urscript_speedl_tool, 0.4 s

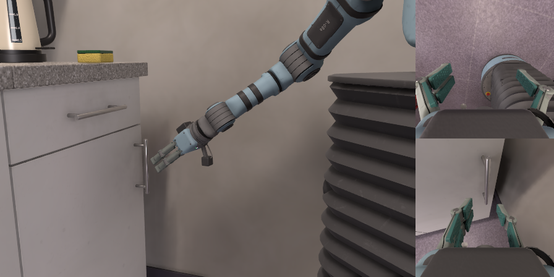R -120 288 1056, -66 61 44, 56 0 83, 50. L 200 281 201, 0 100 0, -44 0 90, 120. Camera 884, 0 21 98, 100 0 0

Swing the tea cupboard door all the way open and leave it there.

speedl(in_tool([0.069, 0.010, 0.088, 0.00, 0.01, 0.01]), a=5) # right
rq_move(181) # right
speedl(in_tool([0.000, 0.000, 0.000, 0.00, 0.00, 0.00]), a=5) # left
rq_move(0) # left
